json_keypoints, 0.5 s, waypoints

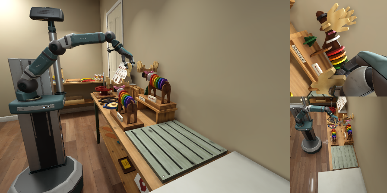R 283 665 1193, 34 4 -94, -11 99 0, 5, tips 15 37 124, 24 56 126, 6 56 125. Base. Camera 1272 348 1254, -88 40 -26, 41 91 3
{"arm": {"points": [242.2, 660.4, 1305.8, 284.1, 652.6, 1193.0, 281.4, 677.1, 1193.0], "thumb": [15.1, 36.6, 124.3], "index": [24.1, 56.1, 125.6], "middle": [6.1, 56.5, 125.2]}, "base": [0.0, 0.0, 0.000]}

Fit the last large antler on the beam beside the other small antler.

{"arm": {"points": [239.8, 661.0, 1305.8, 281.8, 655.4, 1193.1, 279.6, 675.3, 1193.1], "thumb": [16.0, 46.2, 121.3], "index": [22.9, 50.7, 123.8], "middle": [5.7, 52.1, 123.3]}, "base": [-120.1, -0.5, 0.008]}
